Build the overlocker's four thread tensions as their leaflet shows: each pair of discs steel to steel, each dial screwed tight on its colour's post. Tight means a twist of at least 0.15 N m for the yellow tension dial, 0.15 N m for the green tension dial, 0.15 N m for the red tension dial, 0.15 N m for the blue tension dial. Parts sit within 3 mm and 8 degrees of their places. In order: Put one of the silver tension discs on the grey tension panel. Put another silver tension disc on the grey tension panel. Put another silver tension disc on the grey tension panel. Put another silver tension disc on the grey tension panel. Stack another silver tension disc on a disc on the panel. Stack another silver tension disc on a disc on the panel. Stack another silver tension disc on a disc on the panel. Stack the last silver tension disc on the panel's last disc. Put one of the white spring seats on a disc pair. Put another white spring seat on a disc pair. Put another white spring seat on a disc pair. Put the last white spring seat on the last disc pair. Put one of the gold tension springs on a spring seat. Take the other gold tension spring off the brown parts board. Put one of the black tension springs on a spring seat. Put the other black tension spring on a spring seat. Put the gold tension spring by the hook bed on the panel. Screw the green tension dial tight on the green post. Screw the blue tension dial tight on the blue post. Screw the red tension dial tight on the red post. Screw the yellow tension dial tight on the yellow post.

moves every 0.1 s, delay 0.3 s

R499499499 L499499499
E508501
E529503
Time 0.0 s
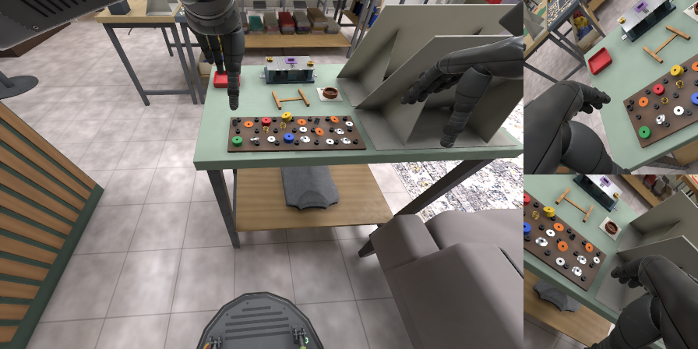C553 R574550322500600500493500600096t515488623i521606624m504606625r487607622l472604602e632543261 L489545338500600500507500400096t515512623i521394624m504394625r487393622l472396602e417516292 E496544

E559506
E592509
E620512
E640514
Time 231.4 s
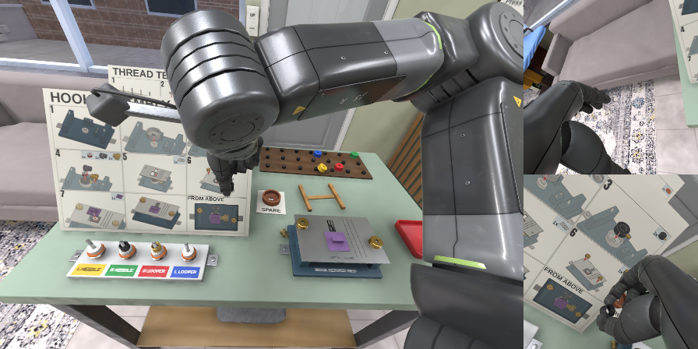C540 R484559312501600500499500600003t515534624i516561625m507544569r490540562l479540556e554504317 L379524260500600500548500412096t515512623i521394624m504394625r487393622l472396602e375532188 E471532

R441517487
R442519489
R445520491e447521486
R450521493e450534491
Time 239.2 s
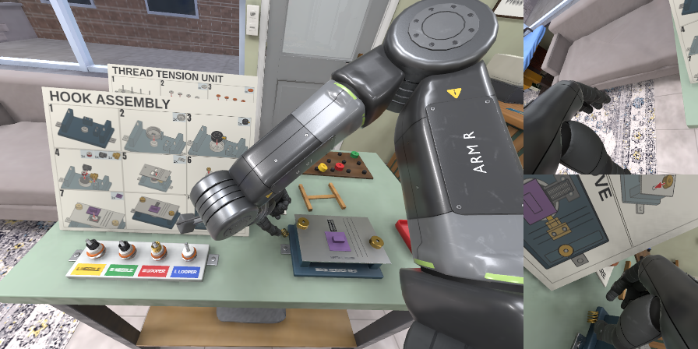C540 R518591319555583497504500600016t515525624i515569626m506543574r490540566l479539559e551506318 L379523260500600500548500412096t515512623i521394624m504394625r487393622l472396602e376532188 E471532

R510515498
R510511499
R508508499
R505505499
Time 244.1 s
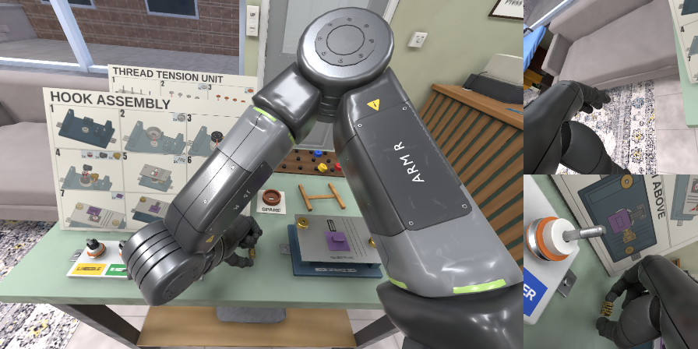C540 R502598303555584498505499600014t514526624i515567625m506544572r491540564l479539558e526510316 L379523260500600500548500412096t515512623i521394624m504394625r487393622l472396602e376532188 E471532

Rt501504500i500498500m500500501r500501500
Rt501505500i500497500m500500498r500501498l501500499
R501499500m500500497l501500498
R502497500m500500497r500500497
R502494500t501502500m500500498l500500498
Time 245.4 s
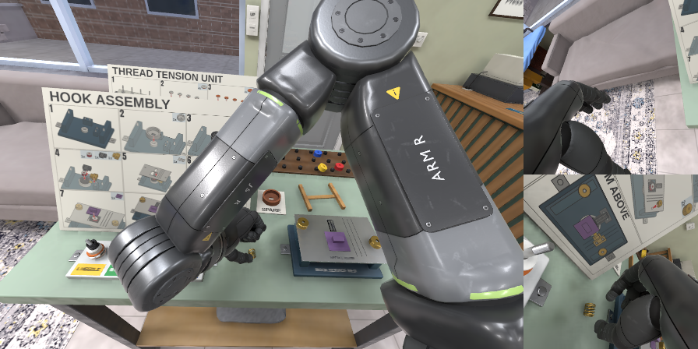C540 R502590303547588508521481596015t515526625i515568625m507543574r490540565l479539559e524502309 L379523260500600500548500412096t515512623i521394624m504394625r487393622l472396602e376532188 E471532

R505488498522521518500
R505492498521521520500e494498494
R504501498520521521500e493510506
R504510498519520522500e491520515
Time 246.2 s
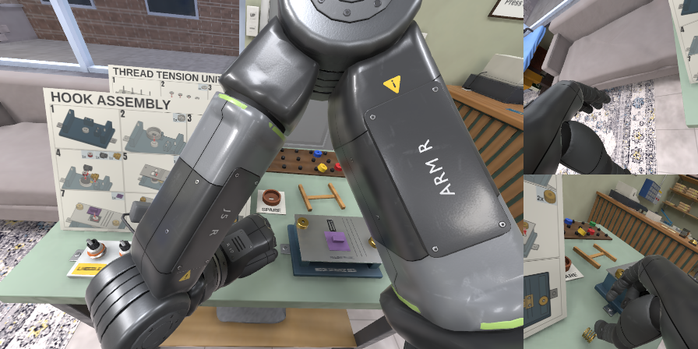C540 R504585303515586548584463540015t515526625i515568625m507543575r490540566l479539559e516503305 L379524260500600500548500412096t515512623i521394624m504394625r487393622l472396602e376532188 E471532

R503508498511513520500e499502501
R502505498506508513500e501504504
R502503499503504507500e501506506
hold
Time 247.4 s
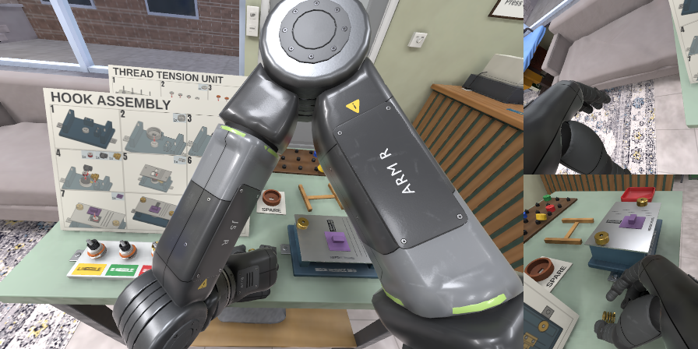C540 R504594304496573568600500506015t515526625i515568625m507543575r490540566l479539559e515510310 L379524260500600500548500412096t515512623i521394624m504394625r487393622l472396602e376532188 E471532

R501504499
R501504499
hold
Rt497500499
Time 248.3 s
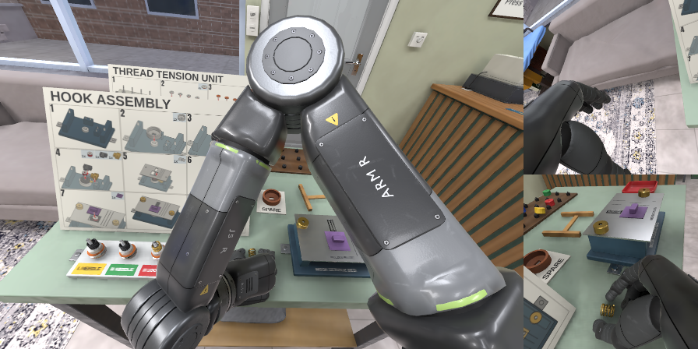C540 R504598303496573568600500506015t517525624i516568625m507543575r490540566l479539559e513513311 L379523260500600500548500412096t515512623i521394624m504394625r487393622l472396602e376532188 E471532

hold
R501500500
hold
hold
R501500500
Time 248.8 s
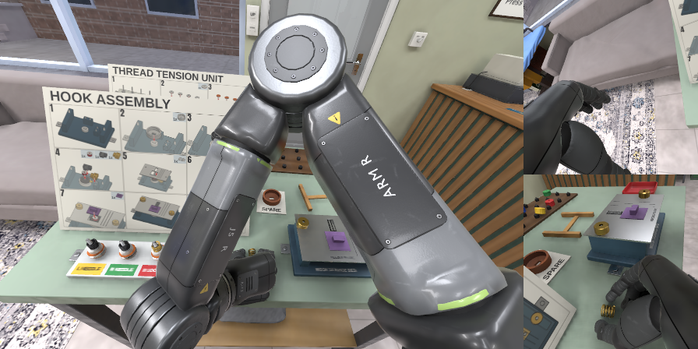C540 R504598303496573568600500506014t515526624i515568626m507543575r490540566l479539559e513513311 L379523260500600500548500412096t515512623i521394624m504394625r487393622l472396602e376532188 E471532

R501499500
Rt498500501
hold
Ri501500500
Rt499499500
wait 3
Rt500498500
hold
hold
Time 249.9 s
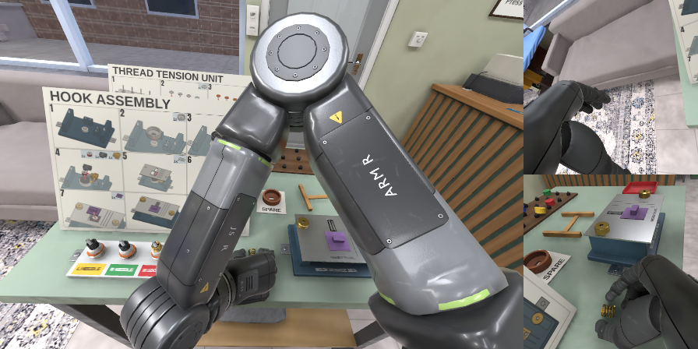C540 R504598303496573568600500506015t514526625i516568626m507543575r490540566l479539559e514512311 L379523260500600500548500412096t515512623i521394624m504394625r487393622l472396602e376532188 E471532

R501498499
Rt500499500
R501498500
Rt501501500
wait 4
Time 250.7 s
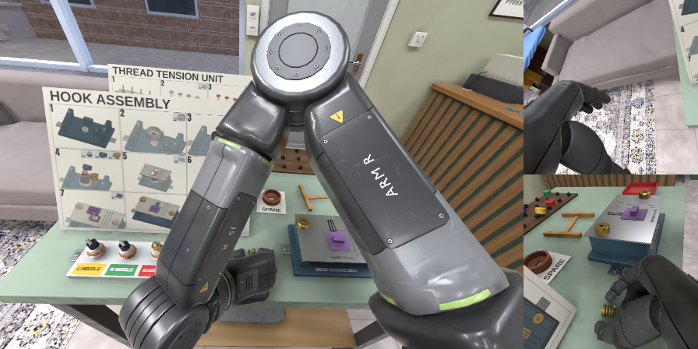C540 R504597303496573568600500506015t515526625i516568626m507543575r490540566l479539559e514512311 L379523260500600500548500412096t515512623i521394624m504394625r487393622l472396602e376532188 E471532

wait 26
Rt500501500i500497500
Rt500506500i500493500
hold
Rt500505500i500492500
Rt500505500i501492500
Rt500505500i501492500
Rt500501500i501496499
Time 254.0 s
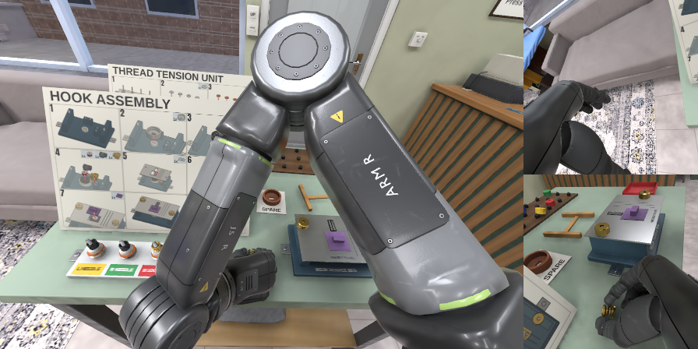C540 R504597303496573568600500506006t515531625i516561626m507543575r490540566l479539559e514512311 L379523260500600500548500412096t515512623i521394624m504394625r487393622l472396602e376532188 E471532

Rt500505498i501493497m500500498r500500498l500500499
Ri501493497m500500497r500500497l500500497
Ri500497498
Ri500498498m500500497r500500497
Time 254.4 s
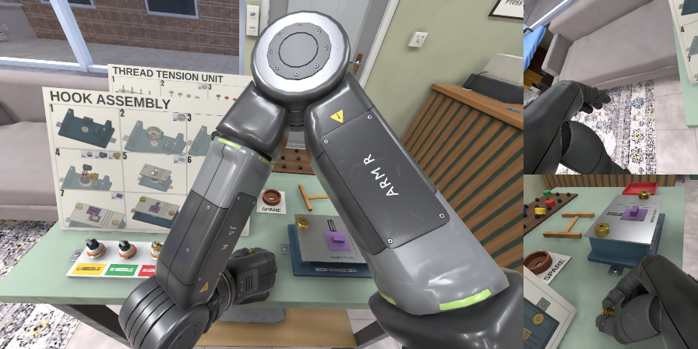C540 R504597303496573568600500506003t515531625i516555626m507543574r490540566l479539559e514512311 L379523260500600500548500412096t515512623i521394624m504394625r487393622l472396602e376532188 E471532

Rt501508498i500498498m500500497r500500497l501501498
Rm500500497
Rt501507498m500500497
Rt500503500i500498500m500500499
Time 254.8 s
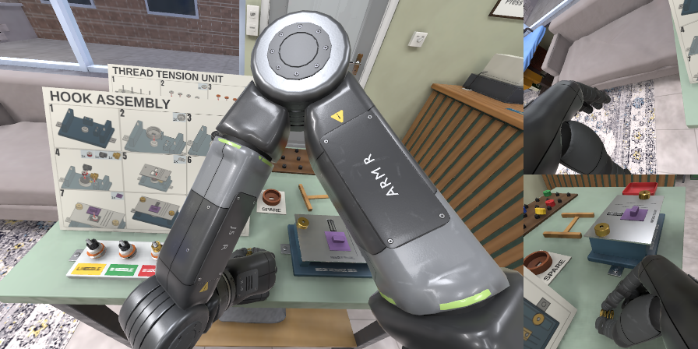C540 R504597303496573568600500506003t515530625i516553626m507544571r490540563l478539556e514512311 L379523260500600500548500412096t515512623i521394624m504394625r487393622l472396602e376532188 E471532

Rt500499501i500499501m500500502r500500501l500499501
Rt500497500m500500502
Rt500497500i500499500
Rt500497500i500501500
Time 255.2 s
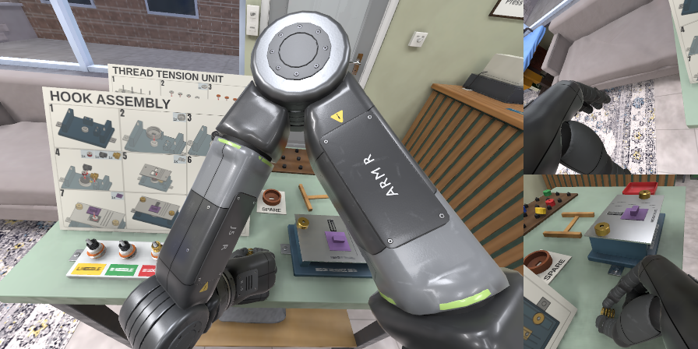C540 R504597303496573568600500506004t516531625i516557627m507544569r490540561l479540555e514512311 L379523260500600500548500412096t515512623i521394624m504394625r487393622l472396602e376532188 E471532

Rt500496500i500503500
Rt500492500i499514498m500500502r500500502l500500502
R501499499i499519497m500500503
Rt500496500i499512498m500500503r500500502
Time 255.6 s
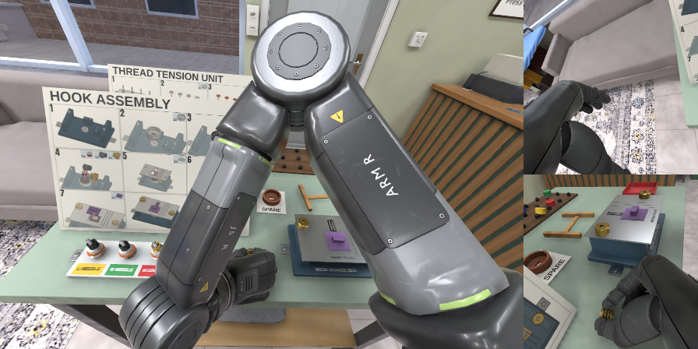C540 R504597303496573568600500506007t515527625i516555627m507544570r490540562l479539556e514512311 L379523260500600500548500412096t515512623i521394624m504394625r487393622l472396602e376532188 E471532

Rt500501499i500503499r500500502l500500502
Rt500504499i500497501m499500502
Rt500505500
Rr500500501
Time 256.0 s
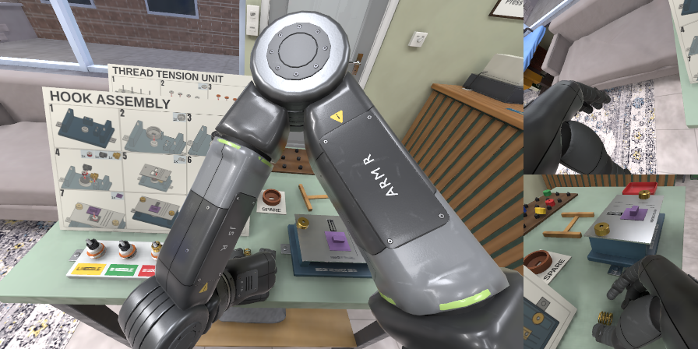C540 R504597303496573568600500506021t515521625i515570625m507543573r490540564l478539558e514512311 L379523260500600500548500412096t515512623i521394624m504394625r487393622l472396602e376532188 E471532

hold
hold
hold
hold
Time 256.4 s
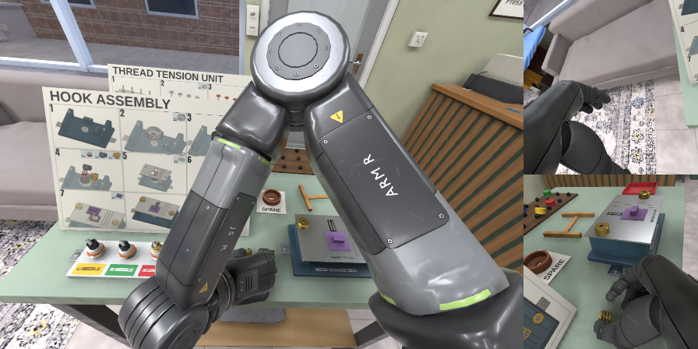C540 R504597303496573568600500506015t515526625i515568625m506543574r490540566l478539559e514512311 L379523260500600500548500412096t515512623i521394624m504394625r487393622l472396602e376532188 E471532

hold
R500499499
R499499498
R499501498
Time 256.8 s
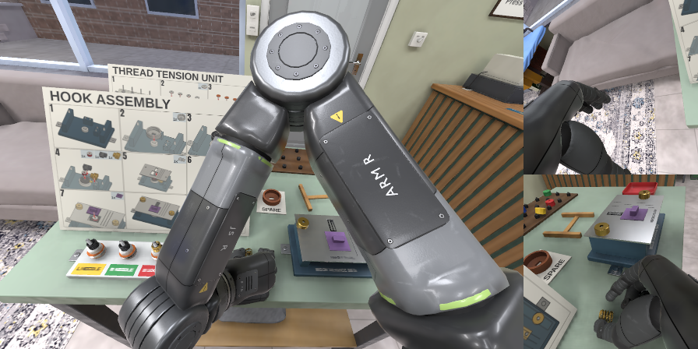C540 R504597303496573568600500506014t516526625i515568625m506543574r490540566l478539559e514512311 L379523260500600500548500412096t515512623i521394624m504394625r487393622l472396602e376532188 E471532

R500502499e498509504
R500502499e500509507
hold
hold
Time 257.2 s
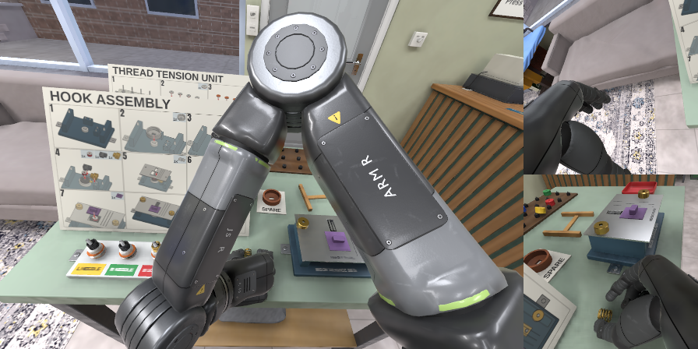C540 R503597303496573568600500506014t516526625i515568625m506543574r490540566l478539559e513512310 L379523260500600500548500412096t515512623i521394624m504394625r487393622l472396602e376532188 E471532

hold
Rt499499500
hold
R501501500t498499499
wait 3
Rt499502500i500496499m500500499r500500499
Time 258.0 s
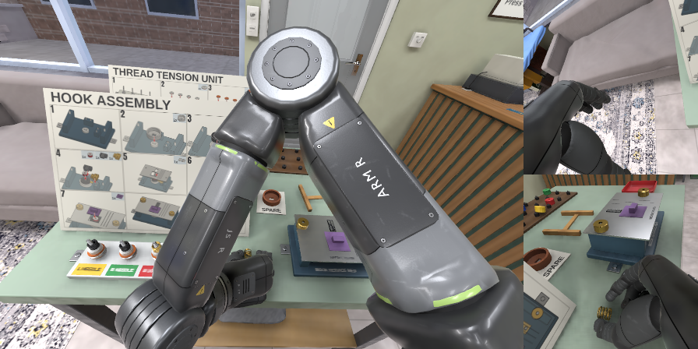C540 R503598303496573568600500506014t516526624i515568625m506543574r490540566l478539559e513515312 L379524260500600500548500412096t515512623i521394624m504394625r487393622l472396602e376532188 E471532

R499501500t499504500i500495499m500500497r500500497l501500498
R498502500t500504500
Rm500500497r500500497l501500497
Rm500500497r500500497
Rr499501498l500501498
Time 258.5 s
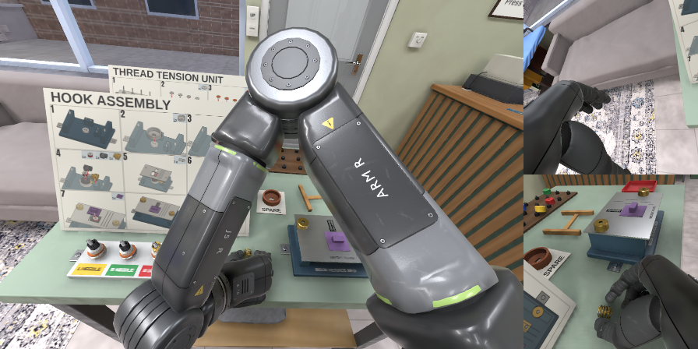C540 R502598303496573568600500506009t516529624i516564625m506543572r491540564l479539558e512516312 L379524260500600500548500412096t515512623i521394624m504394625r487393622l472396602e376532188 E471532

Rt499499500i500501500
R500501500t499501500i500499500r500501500
Ri500498500
hold
Rt499501500
Rt499502500i500497500r499500499
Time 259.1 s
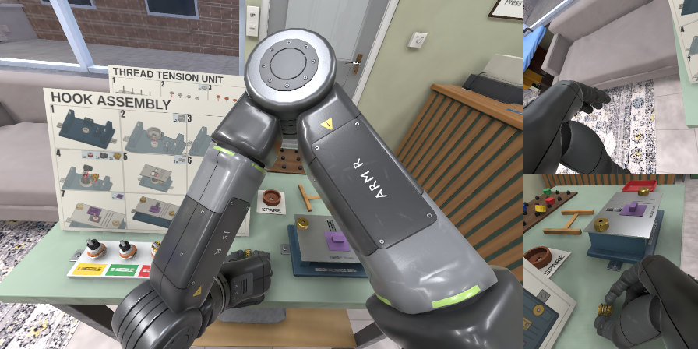C540 R502598303496573568600500506008t517530624i516564625m506543569r490541561l479540555e512516312 L379524260500600500548500412096t515512623i521394624m504394625r487393622l472396602e376532188 E471532

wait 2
R501500501t499502499i500496499
R501499501t499502499
R501498500
Rt499502500
hold
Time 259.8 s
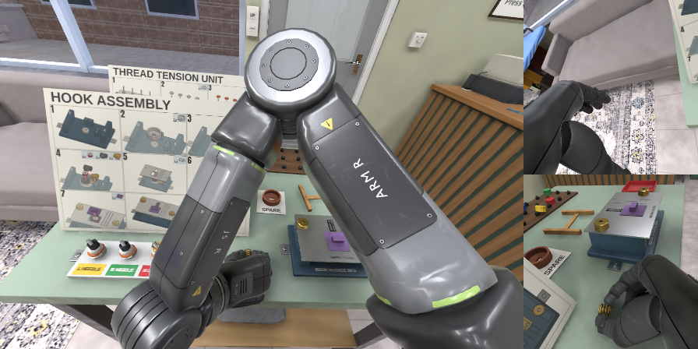C540 R502598303496573568600500506005t517532624i516561625m506543569r490541561l479540555e512516312 L379524260500600500548500412096t515512623i521394624m504394625r487393622l472396602e376532188 E471532

hold
hold
hold
hold
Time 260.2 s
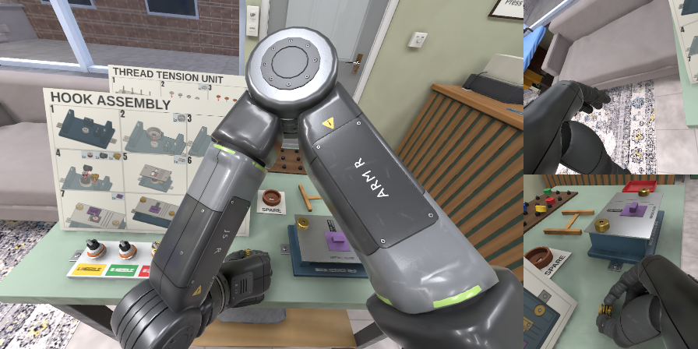C540 R502598303496573568600500506004t516533624i516561625m506543569r490541561l479540555e512515312 L379524260500600500548500412096t515512623i521394624m504394625r487393622l472396602e376532188 E471532

Rt501502500m500501499
hold
Ri500498500
hold
Rt500502499i500497499
Rt500503499i500496499
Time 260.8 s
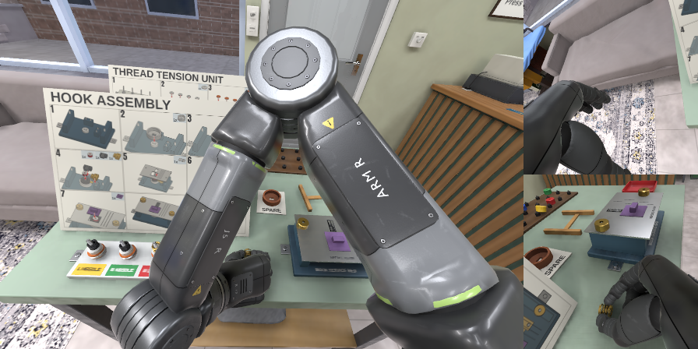C540 R502598303496573568600500506004t516533624i516561625m506544568r490541561l479540555e512515312 L379524260500600500548500412096t515512623i521394624m504394625r487393622l472396602e376532188 E471532

R501497500
R501493500
R501487500
R501482500500499498500
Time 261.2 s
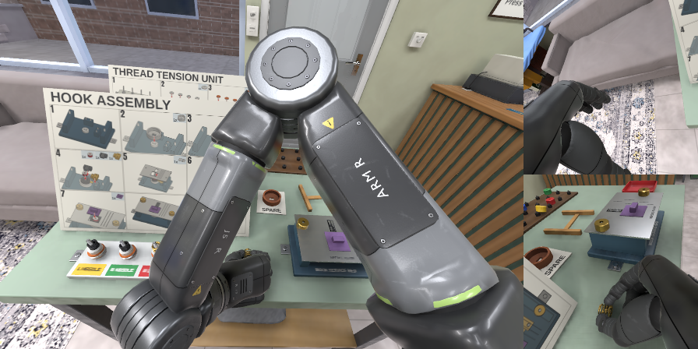C540 R502598303496573568600500506004t516533624i516560625m506544568r490541561l479540555e513515312 L379524260500600500548500412096t515512623i521394624m504394625r487393622l472396602e376532188 E471532

R500478500498495491500e503485491
R496476499496490482500e497486489
R490478499494485475500e491502496
R486481500492483471500e485500489
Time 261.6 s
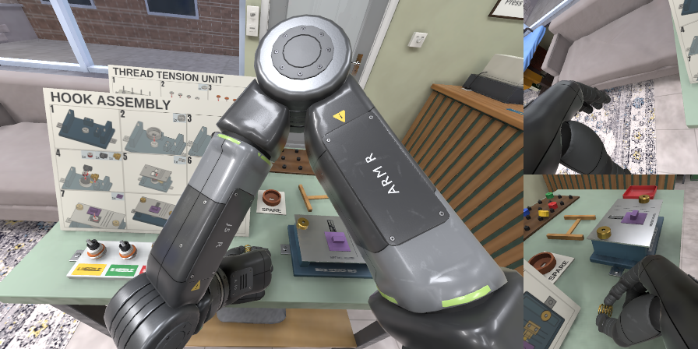C540 R502592303497574567600497508004t516533624i516560625m506544568r490541561l479540555e515510310 L379524260500600500548500412096t515512623i521394624m504394625r487393622l472396602e376532188 E471532

R482486500490482470500e481486475
R480487499489481471500e480480466
R479490498488480472500e483484469
R478492498487480472500e485489473
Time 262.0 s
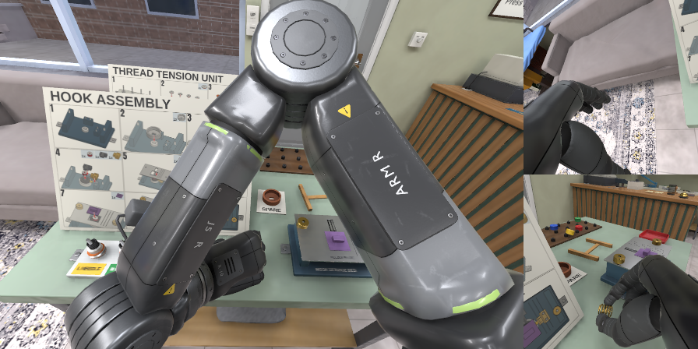C540 R497583302512579560588463531004t516533624i516560625m506544568r490541561l479540555e510507304 L379523260500600500548500412096t515512623i521394624m504394625r487393622l472396602e376532188 E471532

R477494499485480473500e489493480
R477495499484480474500e493496487
R477496499482480475500e496500494
R478497498481480475500e498503501
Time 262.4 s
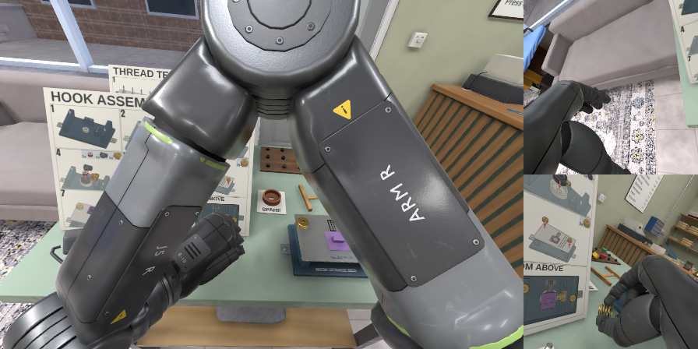C540 R489580302528581552559443558004t516533624i516560625m506544568r490541561l479540555e505502295 L379524260500600500548500412096t515512623i521394624m504394625r487393622l472396602e376532188 E471532

R478498498480481476500
R478500498479481477500
R481502499477481478500e501515518
R486503500477482479500e504518523
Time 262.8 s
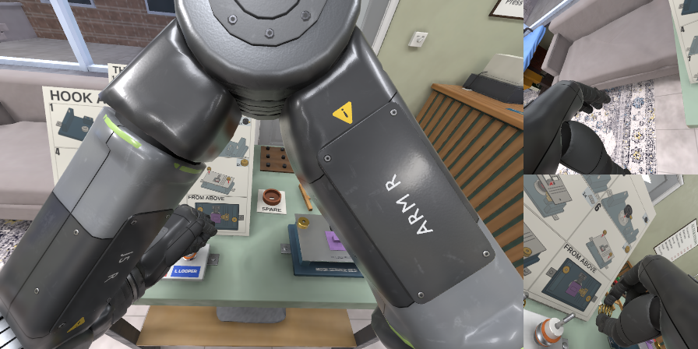C540 R480578301545579541516448584004t516533624i516560625m506544568r490541561l479540555e503502292 L379523260500600500548500412096t515512623i521394624m504394625r487393622l472396602e376532188 E471532

R493504501478484481500e505519522
R497505500481487484500e505518520
R500502500489492491500
hold
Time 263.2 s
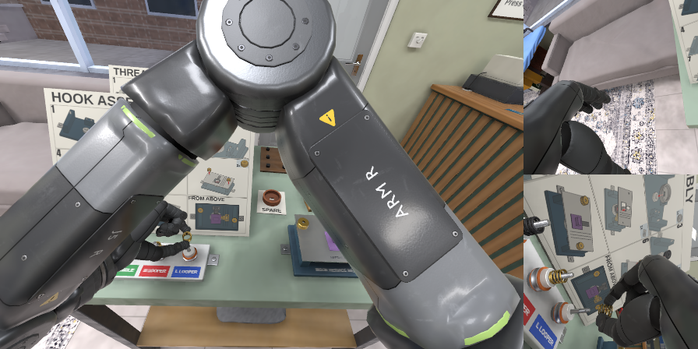C540 R471579300564572529475484596004t516533624i516560625m506544568r490541561l479540555e504510301 L379524260500600500548500412096t515512623i521394624m504394625r487393622l472396602e376532188 E471532

hold
hold
R503500500501500506500e504502505
R504501500502501511500
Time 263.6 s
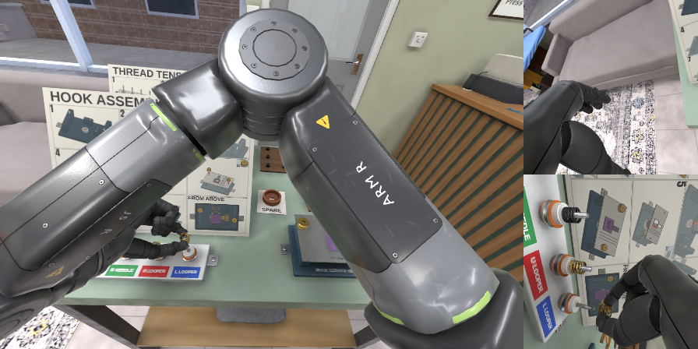C540 R471580300569568525465501594004t516533624i516560625m506544568r490541561l479540555e505512304 L379523260500600500548500412096t515512623i521394624m504394625r487393622l472396602e376532188 E471532

R504503499501501509500e505504507
R502504499e500506504
R501504499
R501503499
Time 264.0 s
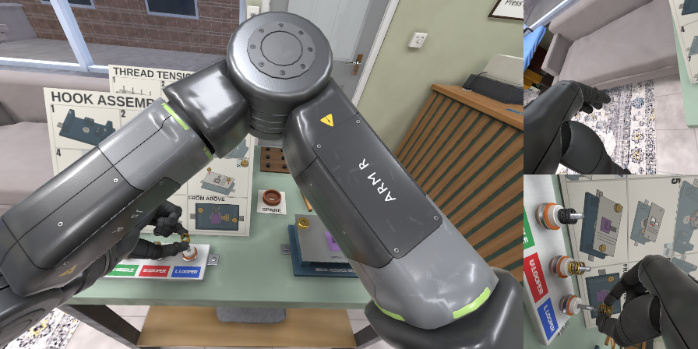C540 R471581300564573526465497594004t516533624i516560625m506544568r490541561l479540555e507512306 L379524260500600500548500412096t515512623i521394624m504394625r487393622l472396602e376532188 E471532

R502506500
R502510500e496509503
R501511500e496512505
R501510500
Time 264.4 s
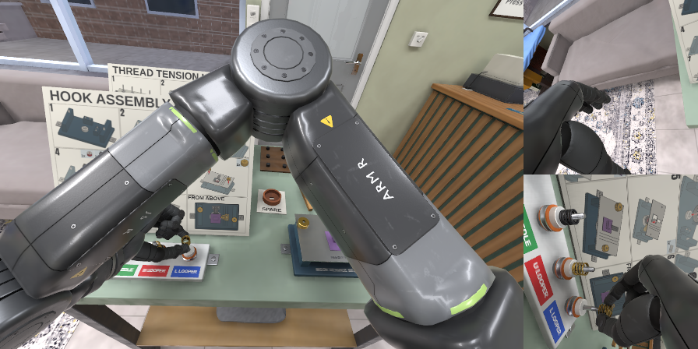C540 R471583300561574526466495594004t516533624i516560625m506544568r490541561l479540555e507514307 L379523260500600500548500412096t515512623i521394624m504394625r487393622l472396602e376532188 E471532

R501507500
R501504499
hold
hold
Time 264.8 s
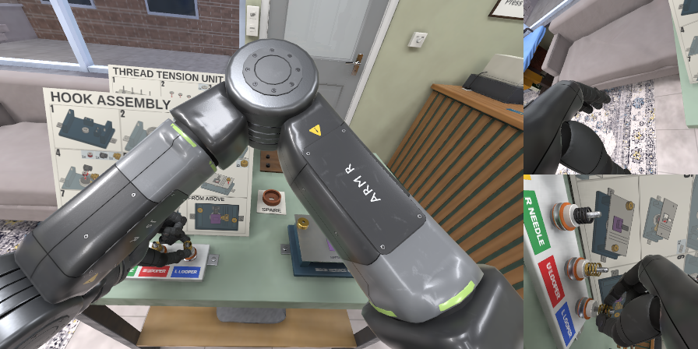C540 R471588300562574526466495594004t516533624i516560625m506544568r490541561l479540555e506519309 L379524260500600500548500412096t515512623i521394624m504394625r487393622l472396602e376532188 E471532

hold
hold
hold
hold
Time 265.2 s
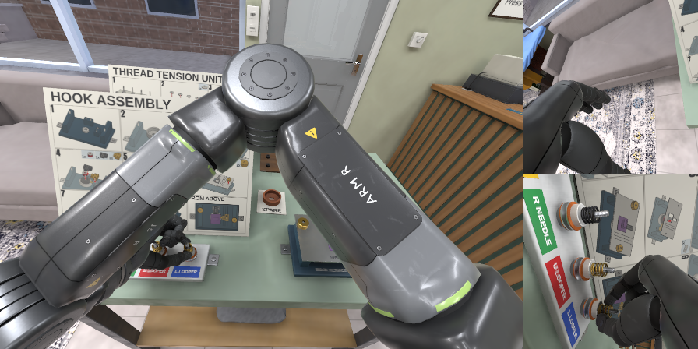C540 R471589300562574526466495594004t516533624i516560625m506544568r490541561l479540555e505519309 L379524260500600500548500412096t515512623i521394624m504394625r487393622l472396602e376532188 E471532

R502498500
hold
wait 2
Rt500502500i500499500
Rt499500500i500499500
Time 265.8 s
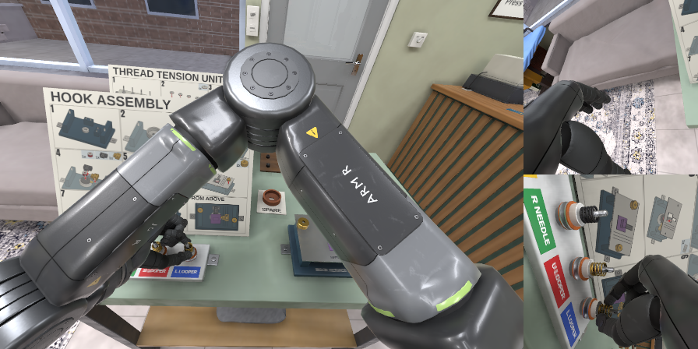C540 R471588300562574526466495594004t516533624i516560625m506544568r490541561l479540555e506519309 L379524260500600500548500412096t515512623i521394624m504394625r487393622l472396602e376532188 E471532

R501498499t500499500i500501500
Rt500498500i500501500
Rt501497500i500503500
Rt500497500
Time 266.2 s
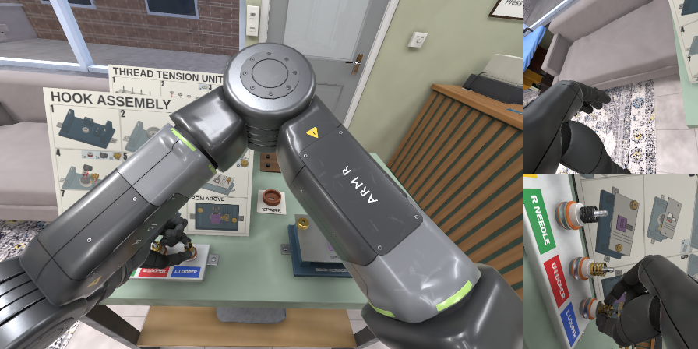C540 R471588300562574526466495594004t516533624i516561625m506544568r490541561l479540555e506519309 L379524260500600500548500412096t515512623i521394624m504394625r487393622l472396602e376532188 E471532

Rt500491500i500509500m500500502r500500502l500500502
Rt499491500i499509500m500499504l500499502
Ri499508500m500499505l500499503
Rr500500502l501499503
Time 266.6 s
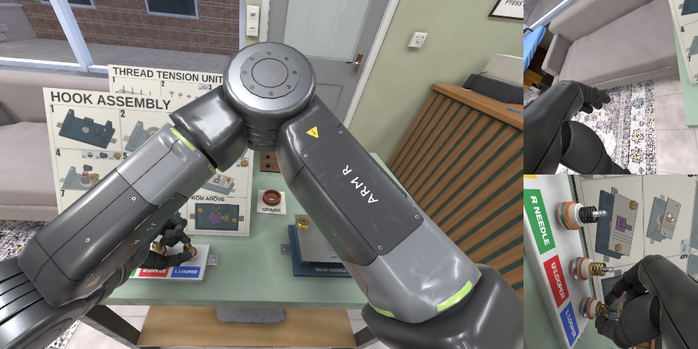C540 R471588300562574526466495594008t516530624i516563625m506544568r490541561l479540555e506519309 L379524260500600500548500412096t515512623i521394624m504394625r487393622l472396602e376532188 E471532

Rm500500502r500500502
Rm500501502r500500502
R501499500r500500502
Rm500500501
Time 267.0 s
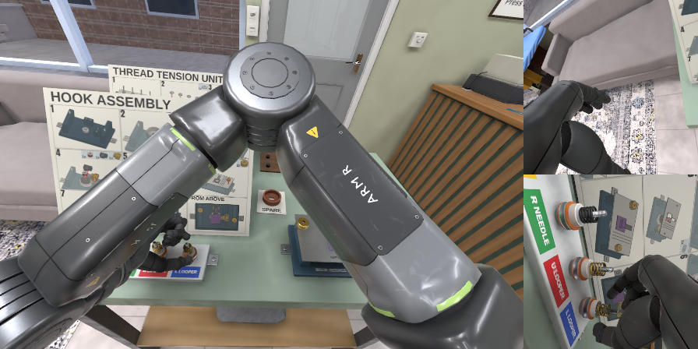C540 R471588300562574526466495594021t515521624i515573625m506543573r490541564l479539559e506519309 L379524260500600500548500412096t515512623i521394624m504394625r487393622l472396602e376532188 E471532

R501498500
hold
R502495500
R502490500
R507484500500500501500
R516478502501502503500e517480500
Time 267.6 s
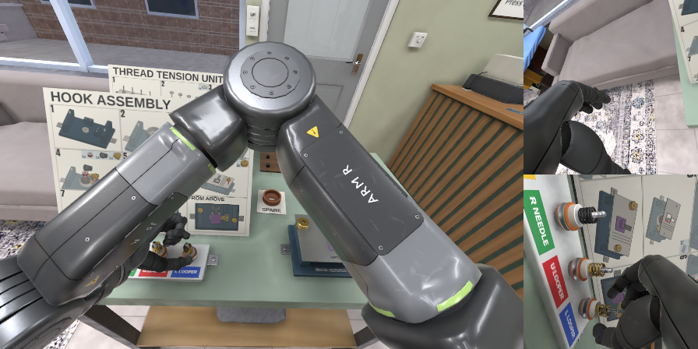C540 R471588300562574526466495594022t515521624i515573625m506543574r490540566l479539560e506518309 L379524260500600500548500412096t515512623i521394624m504394625r487393622l472396602e376532188 E471532

R528473506501504505500e530467498
R540469510502505507500e544455493
R548469515502506508500e556449487
R553470520501507508500e566456488
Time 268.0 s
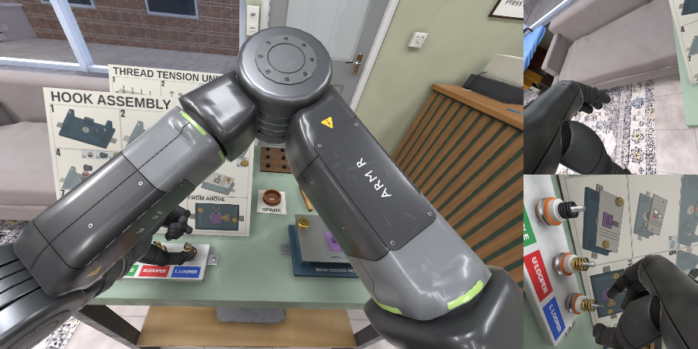C540 R476580301560576526468494594022t515521624i515573625m506543574r490540566l479539560e514509309 L379523260500600500548500412096t515512623i521394624m504394625r487393622l472396602e376532188 E471532

R555473524501507508500e573467489
R555476529501506508500e577483494
R553480533501506507500e578503505
R552484537501507507500e578520511
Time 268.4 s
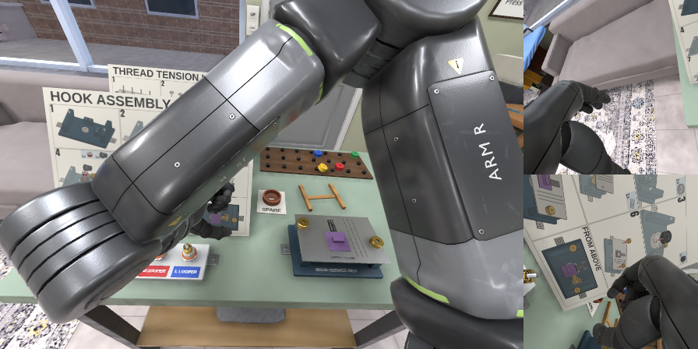C540 R496568308552582522477488597022t515521624i515573625m506543574r490540566l479539560e542491304 L379523260500600500548500412096t515512623i521394624m504394625r487393622l472396602e376532188 E471532

R551490541501507507500e575529508
R549494543501507507500e570533502
R548498544502507507500e564544503
R546501546502507507500e558556505
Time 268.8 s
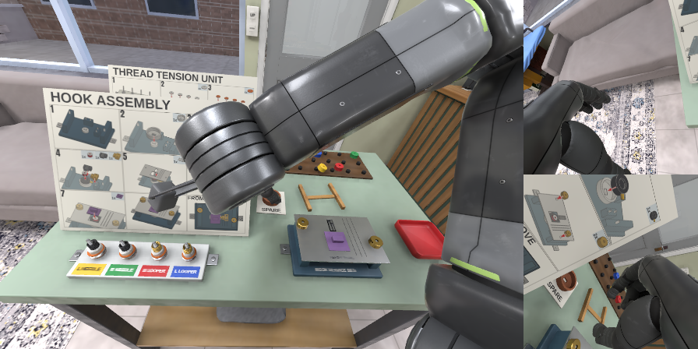C540 R515561320545587519487485598022t515521624i515573625m506543574r490540566l479539560e568494306 L379524260500600500548500412096t515512623i521394624m504394625r487393622l472396602e375532188 E471532

R546505548501508507500e550559502
R545508549501508507500e541554496
R544510548501508507500e533547492
R544512548501508507500
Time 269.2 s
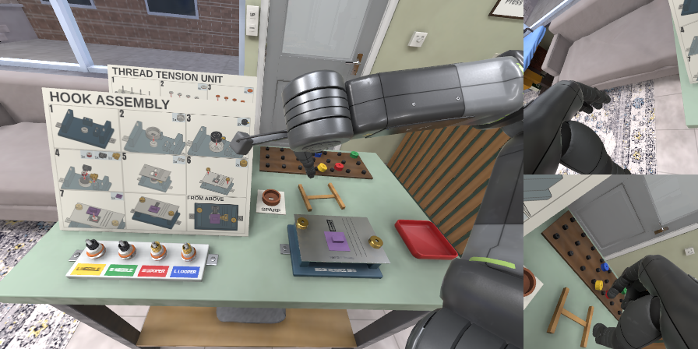C540 R537561341536592515500484599022t515521624i515573625m506543574r490540566l479539560e601519307 L379523260500600500548500412096t515512623i521394624m504394625r487393622l472396602e375532188 E471532

R544513548500508507500
R543515548500507506500
R543516547500507506500
R544516546500508506500
